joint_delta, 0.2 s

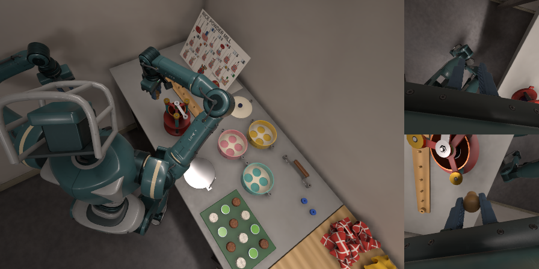R joints 134 27 -111 104 -52 84 -8, 388 -83 246, 0 0 -100, -97 25 0, 27. L joints 119 72 -86 128 117 -108 -74, 302 282 231, 0 0 -100, 71 -70 0, 25. Torso joints 304. Base. Camera -126 -336 1020, 44 2 -90, 23 -97 9

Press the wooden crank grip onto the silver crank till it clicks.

R535593496552502543475473 L501499500500500499500500
